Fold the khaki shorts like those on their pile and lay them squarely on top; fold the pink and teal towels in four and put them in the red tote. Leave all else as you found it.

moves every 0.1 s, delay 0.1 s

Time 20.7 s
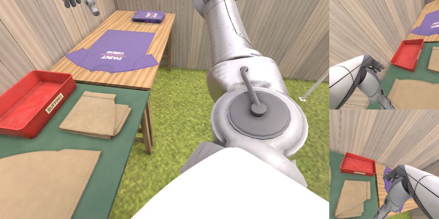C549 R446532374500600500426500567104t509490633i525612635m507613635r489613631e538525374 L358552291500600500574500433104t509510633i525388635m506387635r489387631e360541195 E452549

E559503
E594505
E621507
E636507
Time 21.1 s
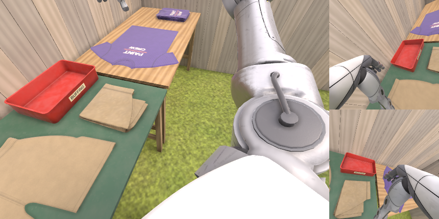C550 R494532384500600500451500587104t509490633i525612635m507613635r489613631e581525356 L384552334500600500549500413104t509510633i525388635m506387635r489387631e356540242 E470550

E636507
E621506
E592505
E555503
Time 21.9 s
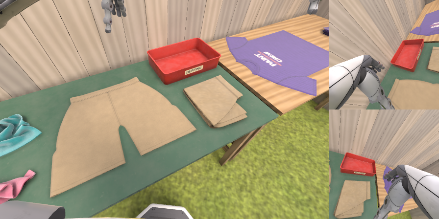C552 R584531361500600500511500599104t509490633i525612635m507613635r489613631e639524287 L466551383500600500489500401104t509510633i525388635m506387635r489387631e389540325 E506552

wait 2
R499500499 L500500499
R499504499e499506502 L500504499e502506501
R500511499e499513502 L499512499e502514501
R500519499e499521502 L499519499e501521501
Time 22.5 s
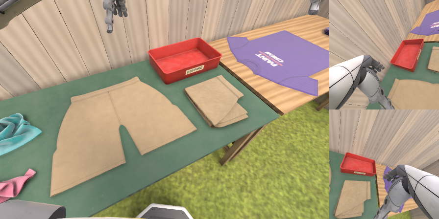C552 R585531361500600500511500599104t509490633i525612635m507613635r489613631e639524287 L466552384500600500489500401104t509510633i525388635m506387635r489387631e389540326 E506552

R500525499e500525502 L500524499e501525501
R499525499e500524501 L500524499e501524501
R499522498e499523501 L500522498e501523501
R499520498e499523502 L499521498e501523501
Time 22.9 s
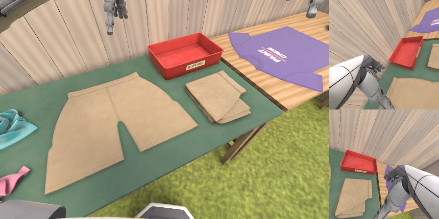C552 R584533361500600500511500599104t509490633i525612635m507613635r489613631e639523286 L466553383500600500489500401104t509510633i525388635m506387635r489387631e389539325 E506552

R500520498e499522502 L499520498e501522501
R500519499e499521502 L499519499e502521501
R500519499e499521502 L500519499e502521501
R499517499e498520503 L500517499e502520502
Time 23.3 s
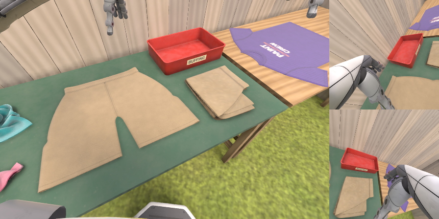C552 R585533361500600500511500599104t509490633i525612635m507613635r489613631e639525286 L466553384500600500489500401104t509510633i525388635m506387635r489387631e389541325 E506552

R499512498e497517504 L500512499e503516502
Le503509502
hold
L499498498
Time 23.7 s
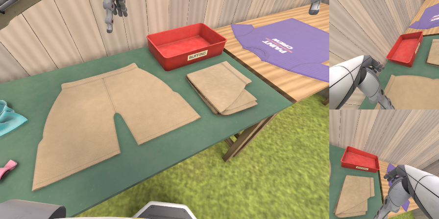C552 R584531361500600500511500599104t509490633i525612635m507613635r489613631e639524287 L466551384500600500489500401104t509510633i525388635m506387635r489387631e389540326 E506552

hold
hold
R494504498500502500500t500502501i500498501m500498500r500498500 L499502505500502500500t500498501i500502501m500502500r500502500
R488508497500504500500t501505501i500494501m500494500r500494500 L498505511500504500500t501494501i500506501m500506500r500506500
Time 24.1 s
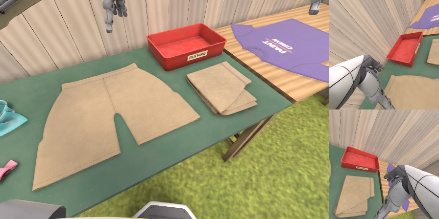C552 R584532361500600500512500599104t509490633i525612635m507612635r489613631e638524287 L466552384500600500488500401104t509510633i525388635m506388635r489387631e389540326 E506552

R480514495500506500500t501508500i500491500m500491500r500491500 L496509519500506500500t501491500i500509500m500509500r500509500
R474519494500508500500t502510500i500492499m500489500r500490500 L494512525500508500500t502490500i500508499m500511500r500510500
R469525492500511500500t502510500m500489500r500489500e489494512 L493516530501511500500t502490500m500511500r500511500
R467528492500512500500t502510500i500495499m500489500r500489500e487488512 L493519533501512499500t502490500i500505499m500511500r500511500
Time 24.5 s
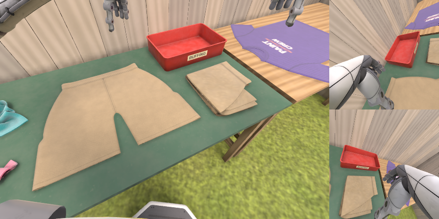C552 R572542358500600500526500597080t511503634i525600635m506598635r489599631e635524291 L464558397499600499474499403079t511496634i525400635m506402635r489401631e390544326 E506552

R466529491500512500500t502511500i500493500m500489500r500489500e484488515 L494521533501512499500t502489500i500507500m500511500r500511500
R467531491500512500500t502511500i500490500m500489500r500489500e481488517 L494522531501512500500t502489500i500510500m500511500r500511500
R470532492500512500500t501504500i500489500m500495500r500495500e479488518 L494523530501513500500t501496500i500511500m500505500r500505500
R472532492500512500500t501504500i500495500m500496500r500496500e477491520 L495523528501513500500t501496500i500506500m500504500r500504500
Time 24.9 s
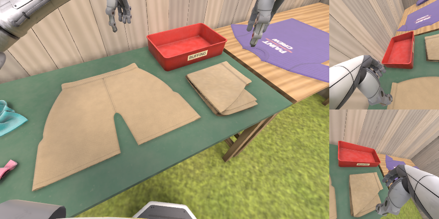C552 R560553356500600500541500591059t513514634i525590635m506587635r489588631e628518298 L462566409500600499459499409058t513486634i525410635m506413635r489412631e393549328 E506552

R473533492500513500500t500499500i501500500m500499500e475491521 L496524526501512499500t500502500i500501500m500501500
R474534492500513501500t500507500i500497500m500497500e473490520 L496526524501512499500t500494500i500502500m500503500
R476534492500512501500t500501500i500498500m500499500e471489519 L496526522501513500500t500500501m500501500
R477535492500512500500t500504500m500499500e469491520 L496526520501513500500t500496500i500503500m500501500
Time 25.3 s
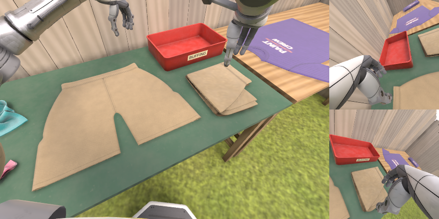C552 R548570352500600500559500581053t513517634i525586635m506585635r489586631e618513306 L460578421500600499441499419053t513484634i525414635m506415635r489414631e397553330 E506552

R479536493500513500500t500499500i500499500m500501500e468498522 L497527518501512500500t500501500i500501500m500499500
R481536494500512500500e468502521 L497528517501512500500
R483536494500511500500e472508520 L497528515501510500500
R485537494500509500500e474517520 L498529513501509500500
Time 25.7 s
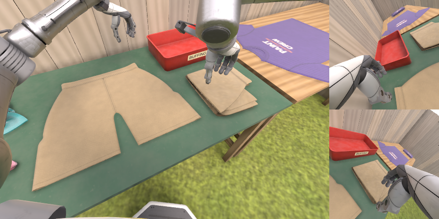C552 R541584351500600500571500571053t513516634i525586635m506586635r489586631e604513314 L459589427500600499429500429053t513484634i525414635m506414635r489414631e403557333 E506552

R486539493500507500500e476513517 L499530510501507500500
R487539494500506501500e475513515 L499532510501506500500
R487540494500506501500e477520515 L498534509500506500500
R489541495500506500500 L498535508500506500500
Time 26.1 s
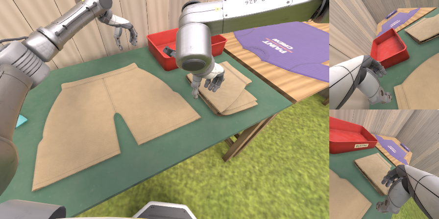C552 R534603348500600500578500563053t513516634i525586635m506586635r489586631e594519321 L458605433501600499422500438054t513484634i525414635m506414635r489414631e410562335 E506552

R492538495500505500500 L500533506501505501500
R494533496500505500500 L500528503501504501500
R496525496500504500500 L501521501500504500500
R497517497 L500514500500503500500
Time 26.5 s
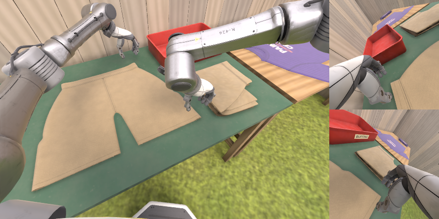C552 R532615347501600500582500558053t513516634i525586635m506586635r489586631e588530326 L458616435501600499418500442054t513484634i525414635m506414635r489414631e417566337 E506552

R499508498501501501500 L501506499
hold
R501499499500500500500
hold
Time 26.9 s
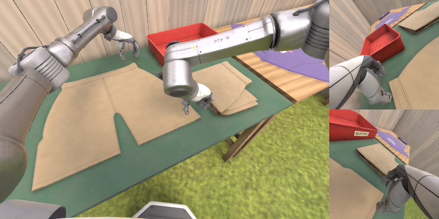C552 R531618347500600500582500557053t513516634i525586635m506586635r489586631e587531326 L458618435500600500418500443054t513484634i525414635m506414635r489414631e418567337 E506552

hold
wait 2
R501499498 L501498497
L501497496
R501499498
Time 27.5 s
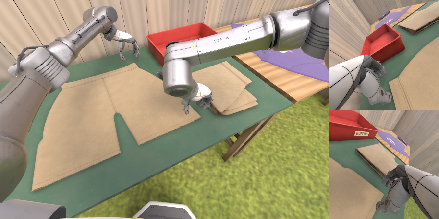C552 R531618347500600500582500557053t513516634i525586635m506586635r489586631e587531326 L458618435500600500418500443054t513484634i525414635m506414635r489414631e417567337 E506552

hold
L501498498
R501499499
L501499498
R500501499 L501501496
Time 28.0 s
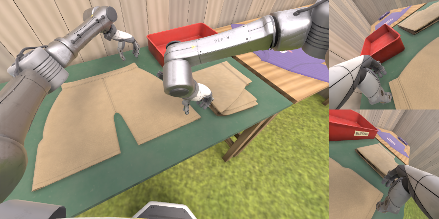C552 R531617347500600500582500557053t513516634i525586635m506586635r489586631e587531326 L458617435500600500418500443054t513484634i525414635m506414635r489414631e417567337 E506552

R499504498 L500503495
R499507497 L499506493
R499509497 L498508492
R498511497 L498510491
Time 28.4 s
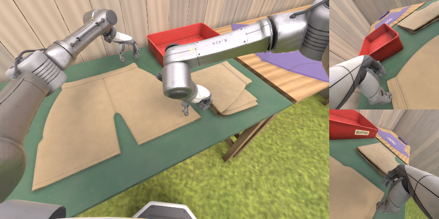C552 R531620346500600500582500557053t513516634i525586635m506586635r489586631e586533327 L457620433500600500418500443054t513484634i525414635m506414635r489414631e414569335 E506552

R498512497 L499511490
R498511497 L499511490
R499509497 L499509492501500500500
R499507498 L499506494
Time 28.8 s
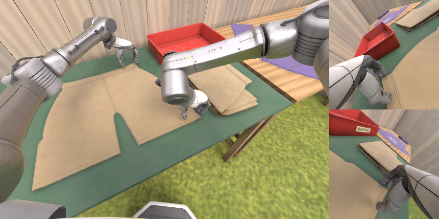C552 R530626345500600500582500557053t513516634i525586635m506586635r489586631e584537327 L456626429500600500418500443054t513484634i525414635m506414635r489414631e411573333 E506552

R499505498 L499504495
R500502499
hold
hold
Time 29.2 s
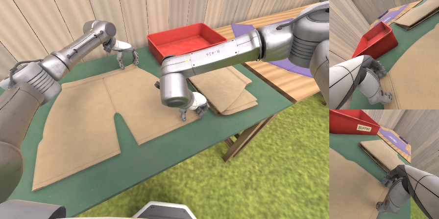C552 R530627346500600500582500557053t513516634i525586635m506586635r489586631e584538328 L456627429500600500418500443054t513484634i525414635m506414635r489414631e409574332 E506552

hold
R501500499 L501499498
R501501499 L501500498
R501502499 L501502498
R500503499 L501502498
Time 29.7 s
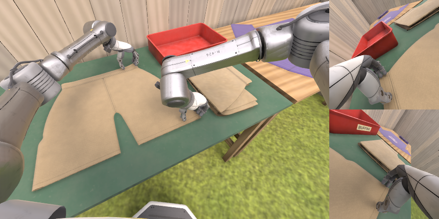C552 R530627346500600500582500557053t513516634i525586635m506586635r489586631e584538328 L456628429500600500418500443054t513484634i525414635m506414635r489414631e410575332 E506552

R500503499 L501502499
R501502498 L501501499
R501502498 L501500498
R501502499 L501500498
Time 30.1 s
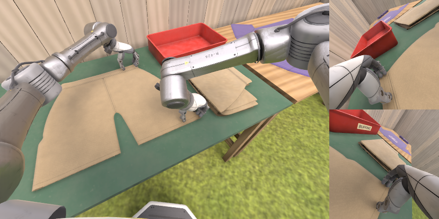C552 R529629345500600500582500557053t513516634i525586635m506586635r489586631e583539328 L456629429500600500418500443054t513484634i525414635m506414635r489414631e410575332 E506552

R501502499
R501502499 L500500499
R501502499 L501500498
R501502499 L501501498
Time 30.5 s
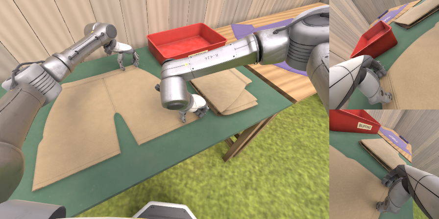C552 R530630345500600500582500557053t513516634i525586635m506586635r489586631e583540328 L456629429500600500418500443054t513484634i525414635m506414635r489414631e410576332 E506552

hold
hold
hold
L501500499
R501501499 L501501499
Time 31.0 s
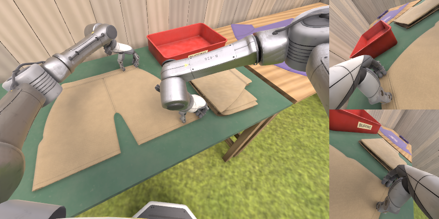C552 R530630346500600500582500557053t513516634i525586635m506586635r489586631e583540328 L456630429500600500418500443054t513484634i525414635m506414635r489414631e410576332 E506552

L501502498
R501502499 L500503498
hold
hold
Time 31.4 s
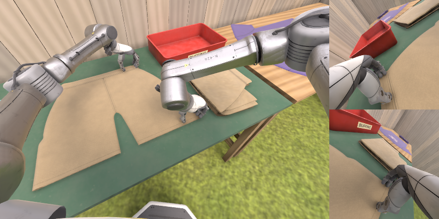C552 R530630346500600500582500557053t513516634i525585635m506586635r489586631e583540329 L456630429500600501418501443054t513484634i525414635m506414635r489414631e411576332 E506552

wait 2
Lm500501500
hold
Rt500499500
Rm500500501 Li501500501
hold
Rt500500501
Ri500501501 L501502498
R500502499500500501500
hold
Ri500499500m500499500 Li500502500
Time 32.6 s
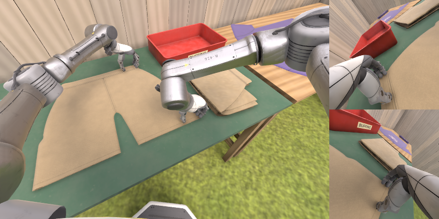C552 R530630346500600500582500557053t513516635i525586636m506586636r489586631e584540328 L456630429500600501418501443053t513484634i525415636m506415635r489414631e411576332 E506552

Rt501504500i500495500m500496500r500496500 Lt501496500i500505499m500504500r500504500
R501502499t501505500i500494500m500495500r500495500 Lt501495500i500506499m500505500r500505500
Rt501506500i500494500m500495500r500495500 Li500506499r500505500
Ri500493499m500495500r500495500 Lt501495500i500505500m500505500r500505500
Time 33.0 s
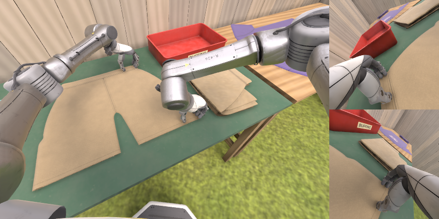C552 R530630346500600500582500557046t513519635i525581636m506581635r489581631e584540328 L456630429500600501418501443047t513483634i525420635m506419635r489419631e411576332 E506552

Rt501506499i500492499m500495500r500495500 Lt501495500i500504500m500504500r500505500
Rt501506499m500495500r500495500 Li500504500m500504500r500505500
R501501499t501507500i500495500m500495500r500495500 Lt501495500i500504500m500504500r500505500
Rt501505500i500495500m500495500r500495500 Lt501494500i500504500m500504500r500505500
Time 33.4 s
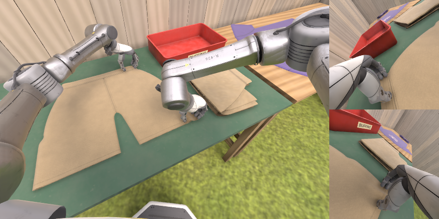C552 R530630346499600500582501557035t514523635i525573635m506574635r489575631e584540328 L456630429500600500418500443041t513481634i525425635m506424635r489425631e411576332 E506552

R501502499t501505500i500495500m500495500r500495500 Li500504500m500504500r500505500
Rt501507500i500495500m500495500r500495500 Lt501493500i500505500m500504500r500505500
Ri500495500m500495500r500495500 Lt501493500i500505500m500504500r500505500
Rt501507500i500494500m500495500r500495500 L501502499t501493499i500505500m500504500r500505500
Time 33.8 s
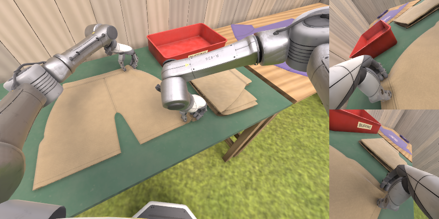C552 R530630346499600500582501557026t514526635i525568636m506568635r489569631e584540328 L456630429500600500418500443032t514478635i525429635m506429635r489431631e411576333 E506552

Rt501508499i500494500m500495500r500495500 Lt501492499i500505500m500504500r500505500
Rt501508499i500494500m500495500r500495500 Lt501492500i500505500m500504501r500505500
Rt501508499i500494499m500495500r500495500 Lt501494500i500506500m500504500r500505500
Rt501507500i500493500m500495500r500495500 Lt501494500i500506500m500505500r500505500
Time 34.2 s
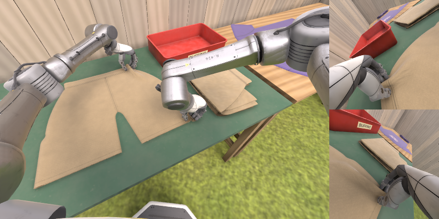C552 R530630346499600500582501557015t515531635i525562636m506563635r489563631e584540328 L456630429500600500418500443023t515473635i525434636m507433635r489437631e411576333 E506552

Rt501506500i499494500m500495500r500495500 Lt501492500i500506500m500505500r500505500
Rt500502500i499494500m500495500r500495500 Li499507499m500505500r500505500
Rt500501499i499492498m500495500r500494500 Lt501492499i499507499m500505500r500505500
Ri500493498m500494500r500494500 Lt501495499i500507499m500505500r500506500
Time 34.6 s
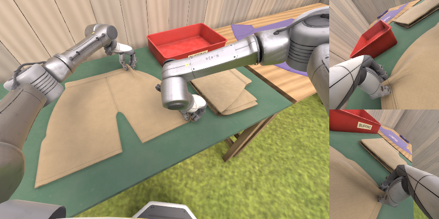C552 R530630346499600500582501557008t515532635i525556636m507557636r489557632e584540328 L456630429500600500418500443013t515469635i525441636m507439635r489443632e411576333 E506552

Rm500494499r500494500 L501502499i500506500m500505500r500506500
Rt501505499i499499499m500500499 Li500505499m500505500
R500502499t502518495i497493497m500498498 Li499505499m500505500
Rt503530490i496487494m499494496 Lm500505500
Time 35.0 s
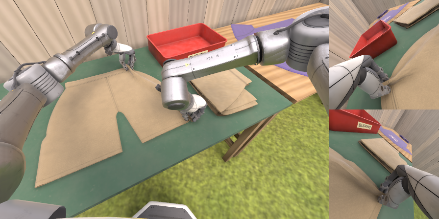C552 R529630346499600500582501557002t516535634i524553635m507555635r489551632e584540328 L456630429500600500418500443006t515469635i525447635m507445636r489448632e411576333 E506552

Rt504535486i496482492m499491495 Lt501488498i499505499m500502499
R501502499t504532487 Lt503476493i497511495m499504497
Rt504532487i496482492 Lt504465487i495518492m499508495
Rt504532486m499490495 Lt505463485i495519491m499509495
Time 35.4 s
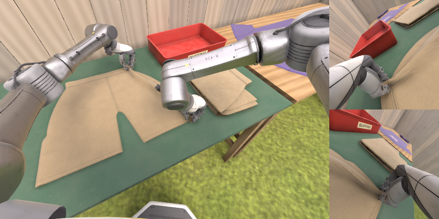C552 R529630346499600500582501557001t516537634i524553635m506555635r489551632e584540328 L456630429500600500418500443003t516465635i525447635m506445635r489449632e411576333 E506552

R501503499t504533486i496481491 L500502498t504465485
R500503498t504533485 L498502498t504464485i495519491m499510495
R499502497t504533485m501490495 L498502497t504464485
R498503497t504533486 L497502497t504465485m500510495
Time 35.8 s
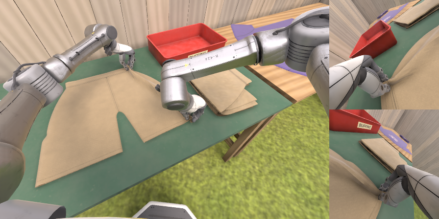C552 R529630345499600500582501557000t516537634i525552635m506554635r489551632e583541328 L456630429500600501418501443002t516465635i524447635m505445635r489449632e410576332 E506552

R498502497t504533486 L497503497t504464485
R498502497t504533486 L497503496t504464485
R497503497t504533486m498489495 L497503496t504464485m499511495
R497502496t504533486 L496503496t504464485
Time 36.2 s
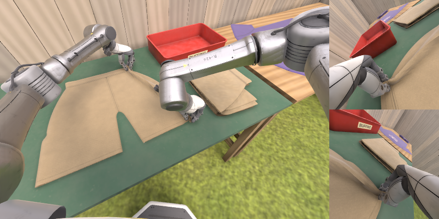C552 R528630345499600500582500557000t516538634i525553635m508554635r489551632e582541329 L455630428500600501418501443002t516465635i525447635m507445636r489448632e409577331 E506552

R497502496t504533486 L496503496t504464485
R497503497t504533486 L496503497t504464484
R497503497t504533486 L497503497t504464484
R497502497t504533485 L497503496t504464484
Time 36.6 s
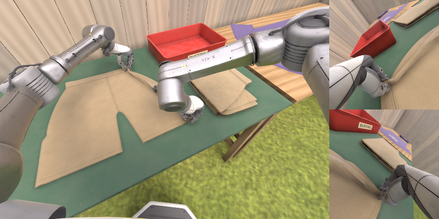C552 R527630344499600500582500557000t516538634i525553635m507554635r489551632e581541329 L453630427500600501418501443002t516465635i525447635m506445636r489448632e407577331 E506552

R497502496t504533485 L497503496t504464484
Rt504533485 L497502496t504464484
R498502497t504533485 L497503497t504464484
Rt504533485 Lt504464484
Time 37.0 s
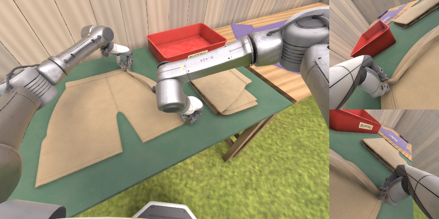C552 R526630343499600500582500557000t516538634i525553635m507554636r489551632e580541329 L453630427500600501418501443002t516465635i525447635m506445636r489448632e406577330 E506552

Rt504533485 Lt504464484
Rt504533485 Lt504464484
Rt504533485 Lt504464484
Rt504533485 Lt504464484
Rt504533485 Lt504464484
Rt504533485 Lt504464484
Rt504533485 Lt504464484
Rt504533485 Lt504464484
Rt504533485 Lt504464484
Rt504533485 Lt504464484
Rt504533485 Lt504464484
R500500499t504533485 L499501498t504464484
R499496498500500499500t504533485 L498499498t504464484
R497491498501499498500t504533485 L498495498500500499500t504464484
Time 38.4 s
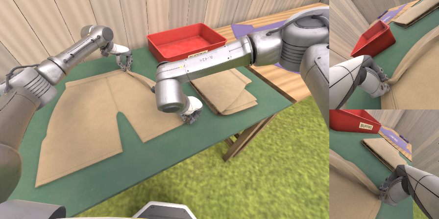C552 R526630343500600500582500557000t516538634i525553635m507554636r489551632e580541329 L452630426500600501418501443002t516465635i525447635m506445636r489448632e406577330 E506552

R496485497502499498500t504533485 L498490497501500498500t504464484
R495480496502498497500t504533485e490483501 L498486496502500497500t504464485m500511494
R493477495502498497500t504533485e483473500 L497485496502500497500t504464485
R492476494502498497500t504533485e480469499 L496484497502500497500t504464485
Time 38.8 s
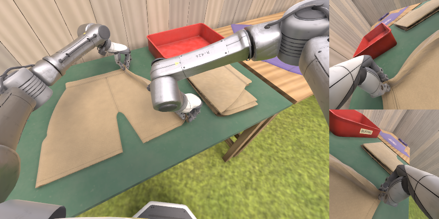C552 R523621342504600503581494559000t516538634i525553635m507554636r489551632e575533329 L451625426504600503418505443002t516465635i525447635m507445636r489448632e402576328 E506552

R492477495502498497500t504533485e479469497 L496486496502500497500t505464485
R491477495502498497500t504533485e478471496 L496485496502500497500t505464485
R490479494502498497500t504533485e480476496 L495488495502500497500t505464485
R489478494502498497500t504533485e477474494 L494488495502500497500t505464485
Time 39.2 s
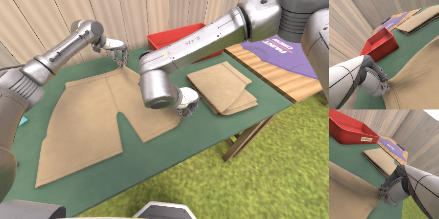C552 R520613340508599506579490561000t516538634i525553635m507554636r489551632e567521328 L450620425509599505418510444002t516465635i525447635m507445636r489448632e398576326 E506552

R489479493502499497500t504533485e478476494 L494489495502500497500t505464485
R488479492502499497500t504533485 L493489495502500497500t505464485
R486480492502498497500t504533485e480484494 L493490494502500497500t505464485
R487482493502498497500t504533485e477479491 L492491494502500498500t505464485
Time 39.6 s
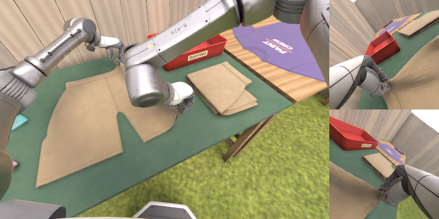C552 R514604338513599510577484562000t516538634i525553635m507554636r489551632e557511325 L447616423513599508419515444002t516465635i525447635m507445636r489448632e393576323 E506552

R487484493502498498500t504533485e478480490 L492492494502500498500t505464485
R490487493502499498500t504533485 L494493495502500498500t505464485
R493491495501499499500t504533485 L496496496501500498500t505464485m498512494
R496494497t504533485 L498497497t505464485
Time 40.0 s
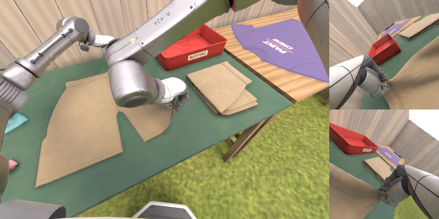C552 R510599336515598512575480563000t516538634i525553635m507554636r489551632e551505322 L444614422516598511419519444002t516465635i525447635m506445636r489448632e390576321 E506552

Rt504533485 Lt505464485
Rt504533485 Lt505464484
Rt504533485 Lt505464484
Rt504533485 Lt505464484
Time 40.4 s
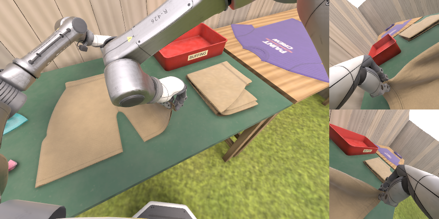C552 R509598336515598512575481563000t516538634i525553635m507554636r489551632e550504322 L443613421516598511419519444002t516465635i525447635m505445636r489448632e389576320 E506552

Rt504533485 L501499499t505464484
Rt504533485 Lt505464484
Rt504533485 Lt505464484
Rt504533485 Lt505464484
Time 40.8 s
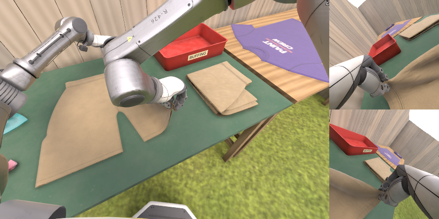C552 R509598336515598512575481563000t516538634i525553635m507554636r489551632e550504322 L444614421516598511419519444002t516465635i525447635m505445636r489448632e390576320 E506552

Rt504533485 Lt505464484
Rt504533485 Lt505464484
Rt504533485 Lt505464484
Rt504533485 Lt505464484
Rt504533485 Lt505464484 B498504500
Rt504533485 Lt505464484 B491514500
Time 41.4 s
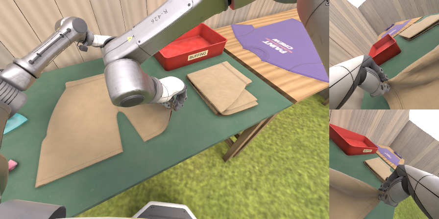C552 R509598336515598512575481563000t516538634i525553635m507554636r489551632e550504322 L444614421516598511419519444002t516465635i525447635m505445636r489448632e389576320 E506552

Rt504533485 Lt505464484 B483527500
R497498496501500499500t504533485 Lt505464484 B476538500
Rt504533485 Lt505464484 B471546500
Rt504533485 Lt505464484 B468549500
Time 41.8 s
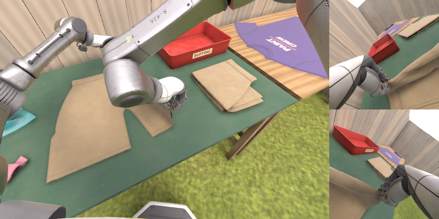C552 R509598335515598513575480563000t516538634i525553635m507554636r489551632e546504320 L443613421516598511419519444002t516465635i525447635m505445636r489448632e386576318 E506552

Rt504533485 Lt505464484 B470547500
Rt504533485 Lt505464484 B474541500
Rt504533485 Lt505464484 B481531500
Rt504533485 Lt505464484 B489518500
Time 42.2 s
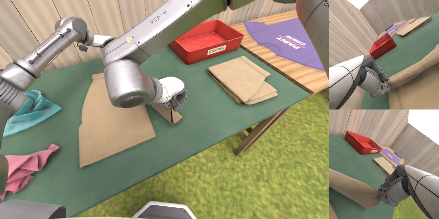C552 R510598336516598513575480563000t516538634i525553635m507554636r489551632e550504322 L444614422516598511419520444002t516465635i525447635m505445636r489448632e390576320 E506552

Rt504533485 Lt505464484
Rt504533485 Lt505464484
Rt504533485 Lt505464484
Rt504533485 Lt505464484
